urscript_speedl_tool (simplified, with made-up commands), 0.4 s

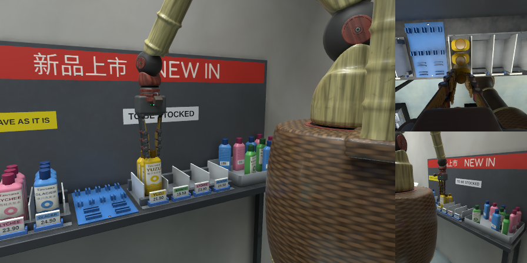R -150 198 846, 0 100 0, 87 0 49, 25. Base. Camera 368, 0 16 99, 100 0 0

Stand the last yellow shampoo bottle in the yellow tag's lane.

speedl(in_tool([0.000, 0.001, 0.047, 0.00, 0.00, 0.00]), a=5)
rq_move(218)
set_base([0.000, 0.000, 0.000])
